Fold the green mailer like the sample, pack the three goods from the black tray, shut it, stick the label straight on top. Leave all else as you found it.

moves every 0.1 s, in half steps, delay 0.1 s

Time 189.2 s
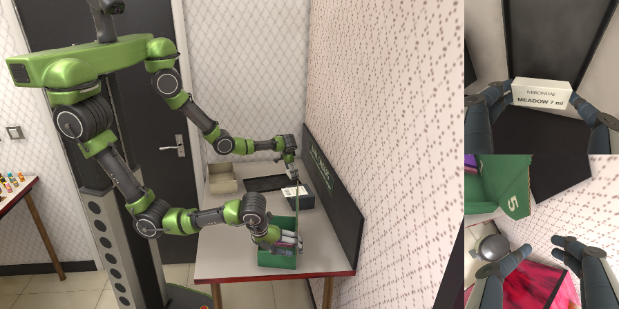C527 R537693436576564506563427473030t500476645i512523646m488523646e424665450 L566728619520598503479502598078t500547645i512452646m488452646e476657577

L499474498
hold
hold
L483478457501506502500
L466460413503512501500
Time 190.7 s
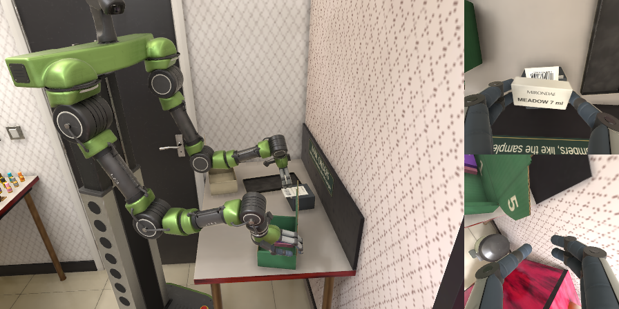C527 R537693436576564506563427473030t500476645i512523646m488523646e424665450 L550706563521598500504500600078t500547645i512452646m488452646e454669559

L466486364497514499500
L468492363498514497500
L468500363498514497500
L468506363496512498500
L471516363497512499500
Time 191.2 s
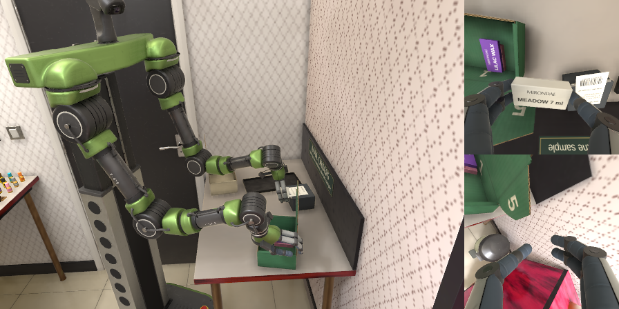C527 R537693436576564506563427473030t500476645i512523646m488523646e424665450 L543704532522597497515500599078t500547645i512452646m488452646e451669552

L473528367497510499500
L476550376
L477568390498502501500
L485582418498498504500
L489584448499496505500
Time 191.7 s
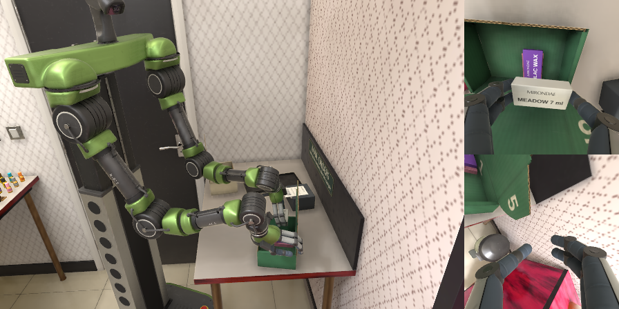C527 R537693436576564506563427473030t500476645i512523646m488523646e424665450 L538715504522597495520501598078t500547645i512452646m488452646e453667543

L494572475
L497558490
L497542499
L497532502
L497522502
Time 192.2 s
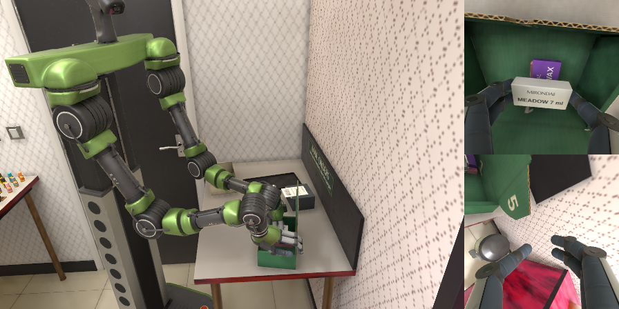C527 R537693436576564506563427473030t500476645i512523646m488523646e424665450 L537729499520598495518502598078t500547645i512452646m488452646e455665539

L498516501
L499510503
hold
hold
L498504501
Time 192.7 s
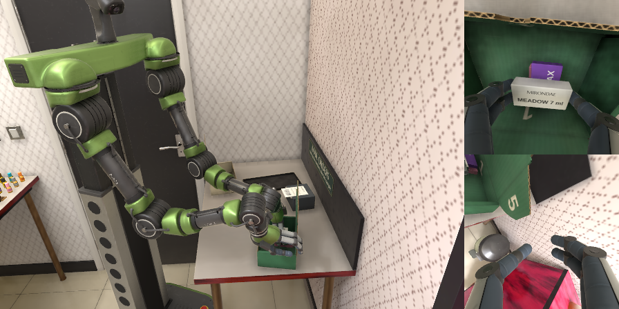C527 R537693436576564506563427473030t500476645i512523646m488523646e424665450 L537732499520598494518502598078t500547645i512452646m488452646e455665539

hold
Lt500488500i500510500m500511500
Lt500496500i500503500m500504500
Lt500501500i500499500m500499500
Lt500502500i500498500m500498500
Lt500503500i500497500m500497500
Lt500504500i500496500m500496500
Lt500506500i500495500m500495500
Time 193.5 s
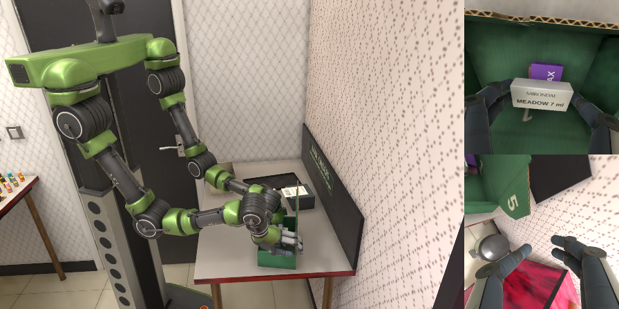C527 R537693436576564506563427473030t500476645i512523646m488523646e424665450 L537732499520598495518502598084t500550645i512449646m488449646e456665539

L497496502i500497500m500497500
Lt500503500
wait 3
L498496501
L498494501
L498492501
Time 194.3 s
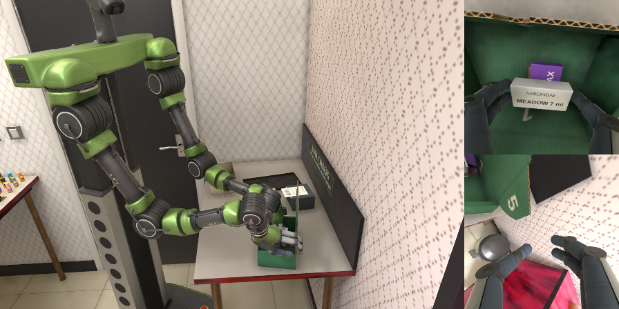C527 R537693436576564506563427473030t500476645i512523646m488523646e424665450 L537732499520598495518502598092t500555645i512446646m488446646e455665539

L498484501
L498476501
L498460501
L498452501
L498462501
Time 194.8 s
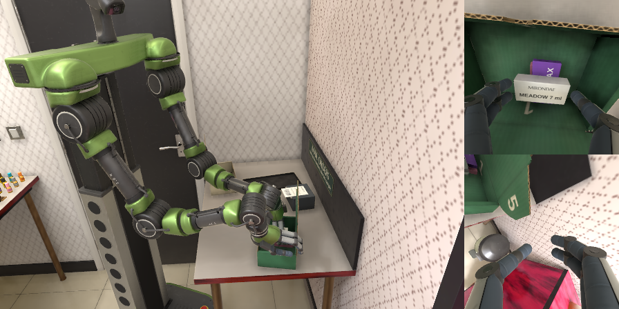C527 R537693436576564506563427473030t500476645i512523646m488523646e424665450 L537728499520598495518502598092t500555645i512446646m488446646e455665539

hold
hold
hold
L498498501
hold
Rt500499500i500501500m500501500 L498488504491490496500t500491500i500509500m500509500
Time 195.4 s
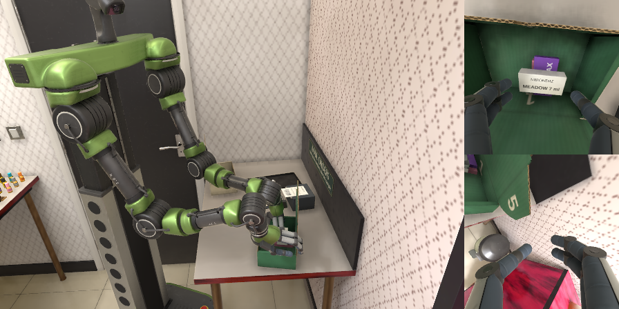C527 R537693436576564506563427473030t500476645i512523646m488523646e424665450 L537723499520598495518502598092t500555645i512446646m488446646e455665539

L500470507473472491500t500487500i500513500m500512500
L497454518458458485500t500487500i500513500m500512500
L494444532451450485500t500487500i500512500m500512500
L490442548450446486500t500488500i500512500m500512500
L490440560451444488500t500488500i500512500m500512500
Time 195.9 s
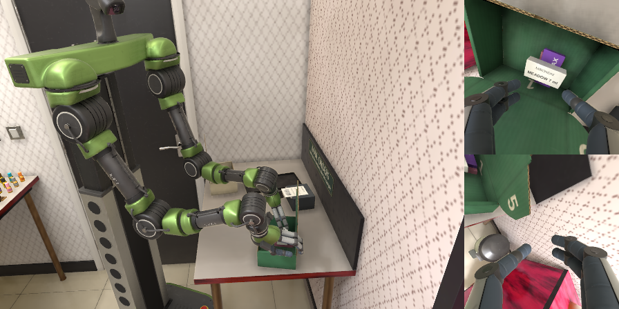C527 R537693436576564506563427473032t500475645i512524646m488523646e424665450 L537715502532592478494526596062t500539645i512461646m488460646e450668545

L490442569451444488500t500488500i500512500m500512500
L495444576452444490500t500498500i500501500m500501500
R501498509 L501448579451444492500t500494499i500505499m500505499
R505498523 L510450578451444497500t500497500i500504500m500505500
R508500537 L521456574452442499500t500494499m500505499
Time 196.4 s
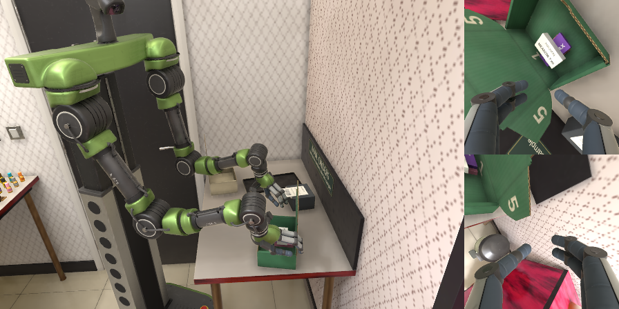C527 R537693437576564506563427473032t500475645i512524646m488523646e424665450 L536703518552577463460560569039t500528645i512472646m488471646e438672557

R509500541500498500500 L534460568454442502500t500498501i500502501m500502501
R508500540 L549466557454442505500t500497500i500502500m500502500
R506498534 L563472546454442509500t500492498i500506498m500506499
R504498530 L571480532460446511500t500501500i500501500m500501500
R504498526 L568488520467456511500
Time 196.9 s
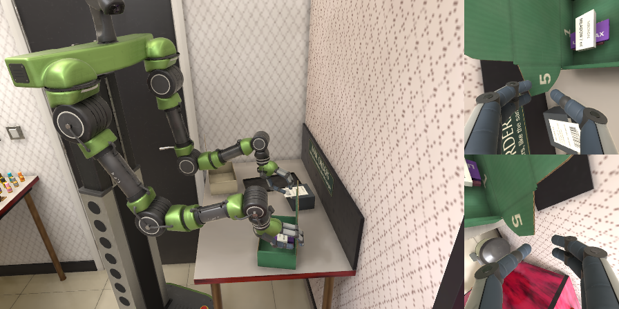C527 R540693445576564506564427474032t500475645i512524646m488523646e425664452 L547695531566566464436575520026t500521644i512478646m488478646e439672561

R504502526 L550496505476470507500
R503510524 L523508491489484505500
R500518523 L504516484
R499520522 L494520478
R499522522 L493522476
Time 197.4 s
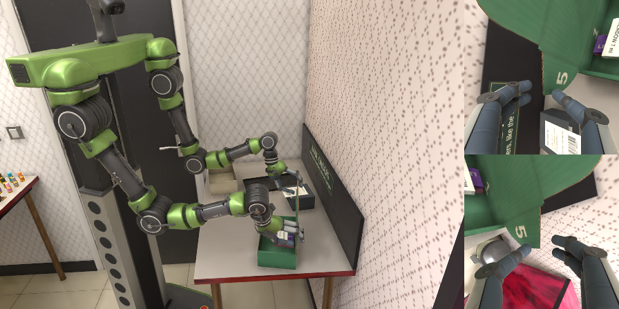C527 R541695451576564506564427474032t500475645i512524646m488523646e426664454 L556696531569565468431573498032t500525645i512476647m488476646e447671560

R502522522 L493522476
R501518518 L495516480
L495508489
L497502495
R498500501
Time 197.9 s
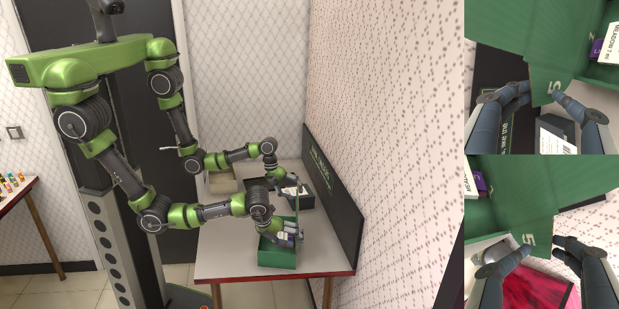C527 R541699455576564507564427474032t500475645i512524646m488523646e425665456 L555700527569565468431573498032t500525645i512476647m488476646e445671559

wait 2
R497498499t500505500i500496500m500495500 Lt500496500i500505500m500505500
hold
Rt500505500 Lt500496500i500505500
Rt500505500i500496500m500495500 Lt500496500i500505500m500505500
Rt500505500i500496500m500495500 Lt500496500i500505500m500505500
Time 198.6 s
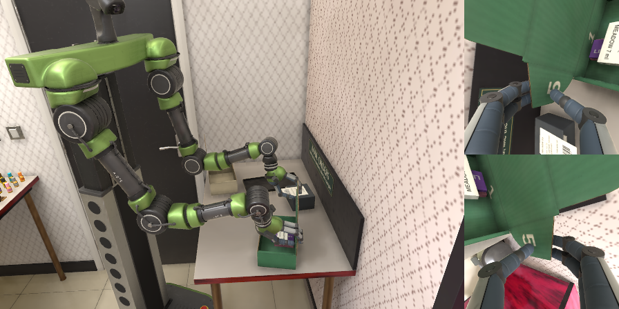C527 R542699455576564507564427474024t500480645i512520646m488519646e425665456 L555700527569565468431573498024t500521645i512481647m488480646e445671559

Rt500505500i500496500 Lt500496500i500505500m500505500
Rt500505500i500496500m500495500 Lt500496500i500505500m500505500
Rt500505500i500496500m500495500 Lt500496500i500505500m500505500
Rt500505500i500496500m500495500 Lt500496500i500505500m500505500
Rt500505500i500496500m500495500 Lt500496500i500505500m500505500
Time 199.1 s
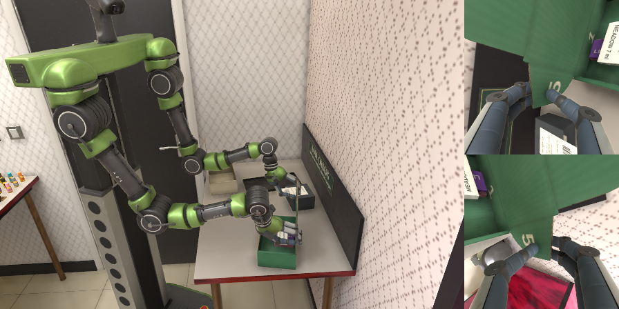C527 R541699455576564507564427474011t500487646i512515646m488513647e425665456 L555700527569565468431573498011t500516645i512487647m488487647e445671559

Rt500504498i500498499m500497499 Lt500501500i500501500m500505500
Rt500511495i500492497m500491496 Lm500505500
Rt500518490i500486494m500485493 Lt500495498i500505498m500503498
Rt500519489i500485493m500484492 Lt500486494i500511495m500508496
R497498499499500498500t500518491i500485494m500483492 Lt500479490i500516493m500512493
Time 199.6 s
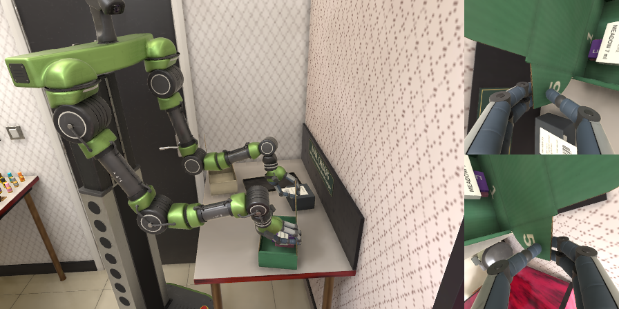C527 R541700455576565507564428474002t500492644i512512646m488511646e425665456 L555700527569565468431573498005t500514645i512491647m488492646e445671559

R497498499t500515493 Lt500480490i500515493m500514493
R494498501506506499500i500486494 L494498501492492502500t500484492i500515493
R486498504520520502500 L485498502481480507500t500485493m500514493
R478500506530532503500 L477500500472468512500
R474500507537536503500 L472500500467464515500
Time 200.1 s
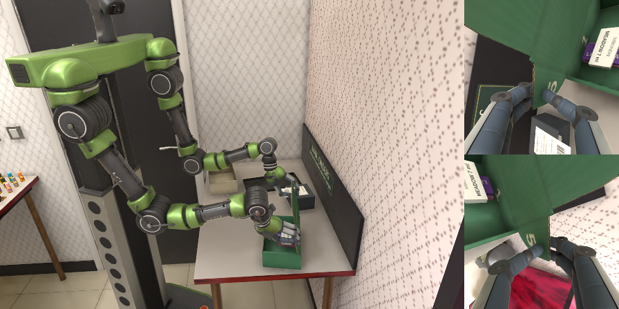C527 R540699455576565506562430465000t500494643i512510645m488510646e424665456 L554700527569565469430570489000t500509643i512493646m488493646e444671560

R472502508539538502500 L471500499465462516500
R473502509539538502500t500513494m500483492 L471500499464462515500
R472504512539538499500 L470504497463460513500
R472504515538538498500 L469504495461462509500t500487494m500516492
R471506518539538495500 L467506492461462509500
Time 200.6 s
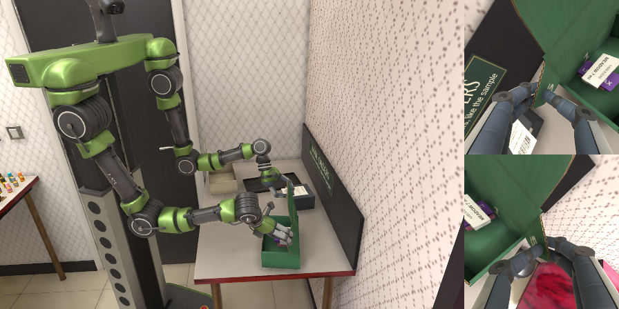C527 R535700457576565502548447430000t500495643i512509645m488510646e417668455 L548700527571565473431554451000t500508643i512495645m488492646e437672561

R472506519538538493500 L467506492462462507500
R472506519540538492500t500512494i500489495m500482491 L466506490461462505500
R473508521540534489500 L467508487458466504500
R473510526541528487500 L466508483457472503500
R475512532540522485500 L465510477458478500500
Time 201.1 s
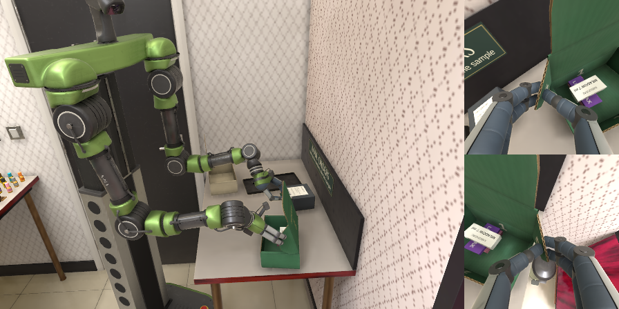C527 R529702461579561499522469407000t500495643i512509645m488510646e405671457 L541702525575561474447531421000t500508643i512495645m488493645e425673563

R478512537537524484500 L468510475460476499500
R484510535534532486500 L474508473464468498500
R491508531532540487500 L480506475467460499500i500515492m500512494
R494506529528544488500 L484504474470456497500
R495506526524542485500i500488494m500485493 L487504475473458493500
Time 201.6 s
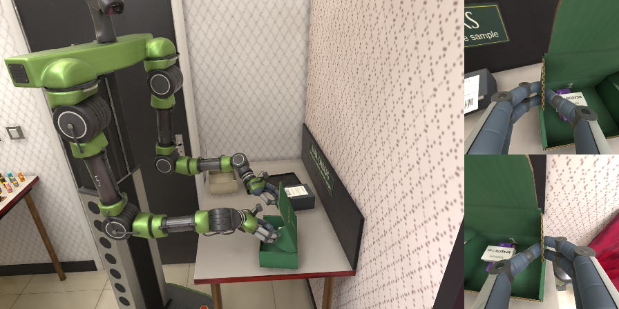C527 R526704468584554494496495400000t500494643i512510645m488508645e393673459 L536704519581554477470505405000t500509643i512493646m488495644e412672565

R494512525520538483500 L487508478476462491500
R489520521515528479500 L483518484479472485500
R483530515508516474500 L480528491484484477500
R479540508501504471500 L477538497491496473500
R479544504496496470500 L479542504495504468500
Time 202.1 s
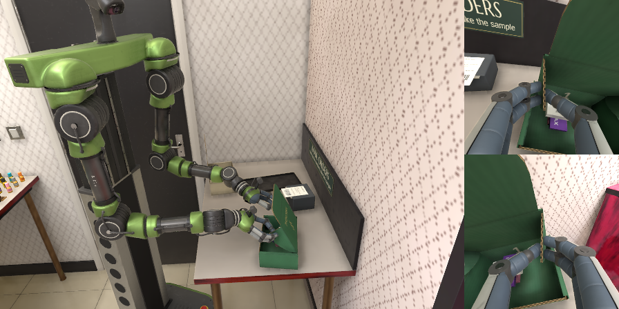C527 R524707472588543480474510404000t500494643i512510645m488508645e386673460 L533708517589543489492490401000t500509643i512493646m488495644e405671571

R482544497491492466500 L482542509497508464500
R485542490482490462500 L489542513505510457500
R490536487475490463500 L495536515509510457500
R495522489480494475500 L499522510509506469500
R500508496490498487500
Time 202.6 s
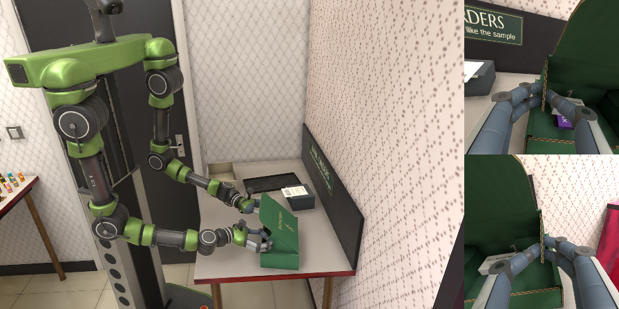C527 R521716470597518483481505402000t500494643i512509644m488508645e384673460 L530716519597518484484494401000t500509643i512494645m488494644e404670570

L500500500
hold
hold
Lt500491497i500509496m500508497
R498498501 L497498499t500498499i500502499m500502499
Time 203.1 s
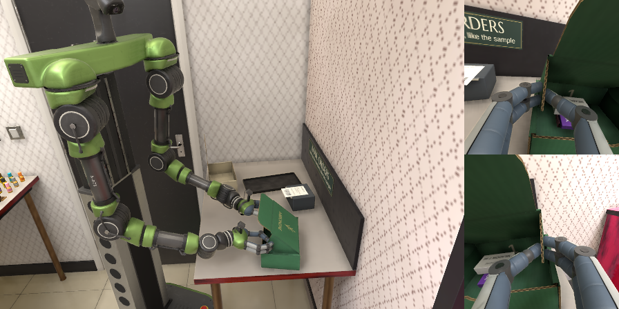C527 R521717470597514482482503402000t500494643i512509644m488508645e385673460 L530717519598514483484497401000t500509643i512495645m488494644e405671570

L496498500t500501500i500499500m500499500
L493496500t500502500i500498500m500498500
L483494503t500503500i500497500m500497500
L472490503t500506500i500493500m500494500
L453488507t500515501i500481500m500483500
L444482508499500503500t500515502i500482501m500482501
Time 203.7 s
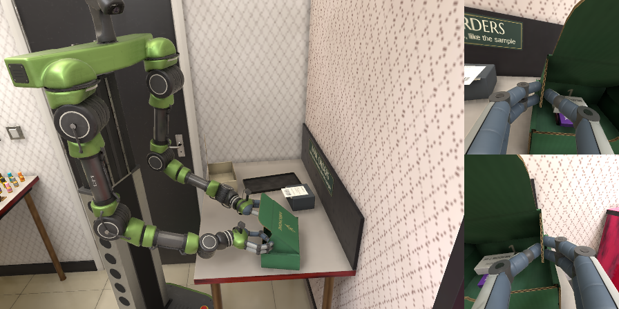C527 R521716470597514482482503402000t500494643i512509645m488508645e385673460 L528716520598514483483497401006t500513644i512490645m488489645e403670570

L446474500494498518500m500487501
L458464488490494534500t500506501
L467458480487492543500
L470454478485490542500
L470454478484490540500
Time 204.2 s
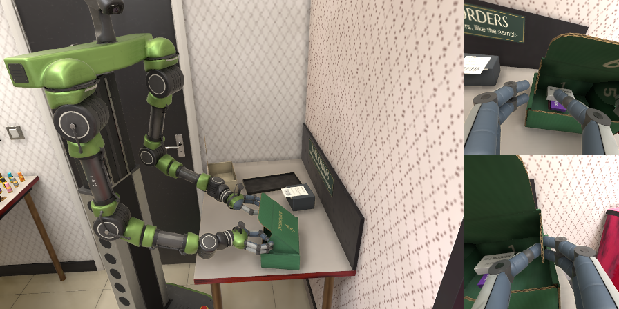C527 R521716470597514482482503402000t500494643i512509645m488508645e385673460 L517711518594530484487490401038t500528646i512473646m488473646e393666577

L470456478485490537500m500499500
L470456478485490537500
L471454475487488536500
L471454475487488536500
L473450472484486540500
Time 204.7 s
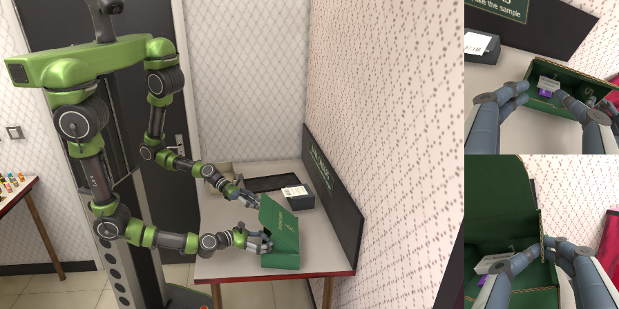C527 R521716470597514482482503402000t500494643i512509645m488508645e385673460 L511701513583554486499477403039t500529646i512472646m488472646e393665584

L474442464481484549500
L480438459479480557500
L489444455477478563500
Rt500512494i500488494 L511460456478478565500
L533478459479480566500
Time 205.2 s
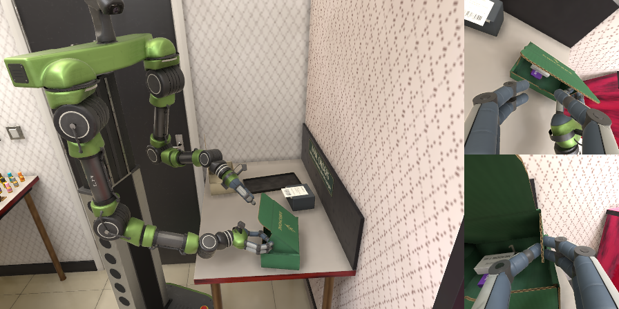C527 R521716470597514482482503402000t500494643i512509644m488508645e385673460 L506690505559579486522467408039t500529646i512472646m488472646e403669581

L551494464482482560500
L557506475487486548500
L543514486492492533500
L514520496495496519500
L492518502
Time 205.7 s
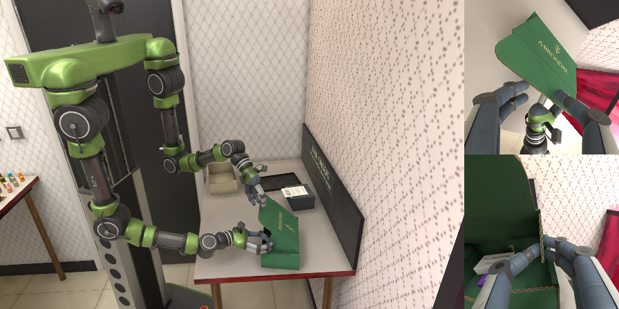C527 R521717470597514482482503402000t500494643i512509644m488508645e385673460 L515689497524595481546471416039t500529646i512472646m488472646e424673564

L488512503
hold
hold
hold
Lt500501500
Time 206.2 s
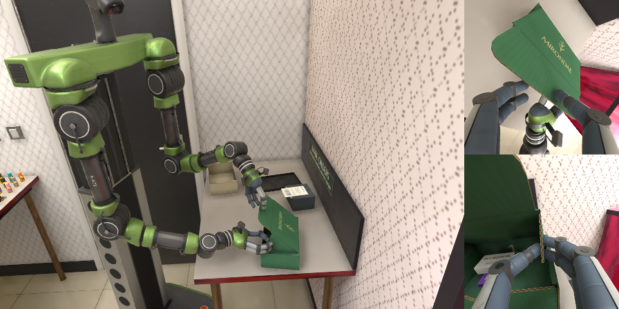C527 R521717470597514483482503402000t500494643i512509644m488508645e385673460 L514691497521596480548472417039t500529646i512472646m488472646e424673564

hold
hold
L498500501
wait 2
R498498501t500507497i500493497m500491496
R496498500t500501500i500499500m500499500
Rt500499500i500501500m500501500
R492496502t500498500i500503500m500502500 Lt500499500
R483494503t500496500i500504500m500503500
R471492506t500490500i500508500m500507500 L497502502
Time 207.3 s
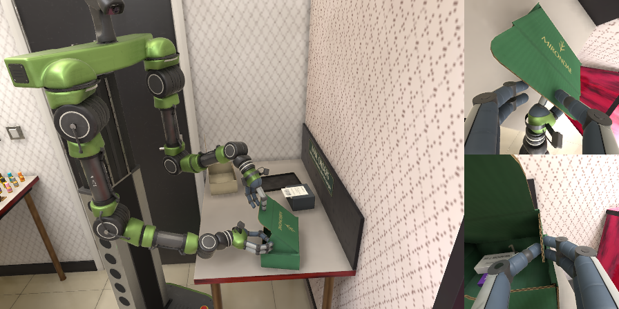C527 R521716470597514482482503402002t500492644i512511645m488511646e384673460 L514692497521596480548472417040t500530646i512472646m488472646e424673564

R454488509t500482501i500516501m500518500 L486512504
R440482506500498500500t500484501i500513501 L478524506497498499500
R430472473504494507500t500488501i500509501m500511500 L472532508
R426464435507488519500i500504501m500504501 L472536508
R441450421506482534500m500500501 L474536507498500501500
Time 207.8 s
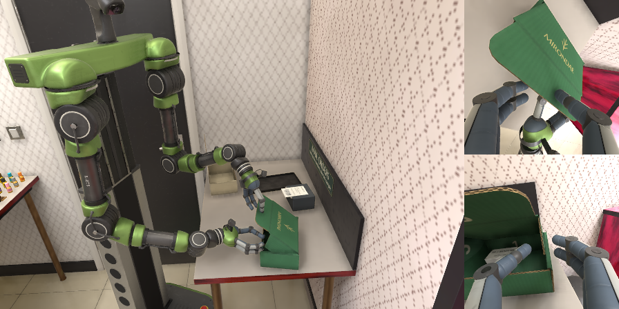C527 R511713470598515484483504401036t500474645i512525646m488528646e374672459 L511695498521595479548471417040t500529646i512472646m488472646e420673566

R464440426506478548500 L477538505
R505436450500480558500i500501500 L479538504t500499499
R557440489495486564500 L479542504
R599450529491492562500 L480544503
R624466558488496554500 L482546504
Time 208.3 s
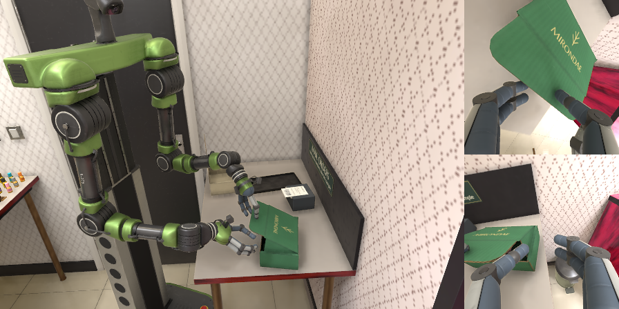C527 R506702458587548499497504400040t500471645i512528646m488528647e374672463 L506703499521595478549470418040t500530645i512472646m488472646e414672570

R628484572490498546500 L483546503t500499500
R628498579492500540500 L484546505
R624514581492502537500 L486538504
R620528582494502536500 L490524503
R612546577495502534500
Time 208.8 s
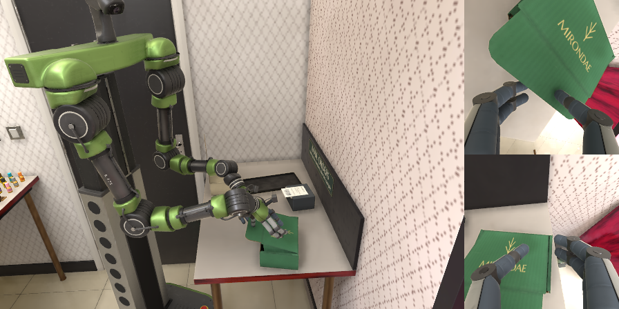C527 R534700473565576495499495400040t500471645i512528646m488528647e413669459 L503714500521595478549471418040t500529645i512472646m488472646e410671573

R599562566498502532500 L496502500t500499500
R585574556500502528500
R564578540503502524500 Lt500499501
R544574527503502517500
R522550513502500511500
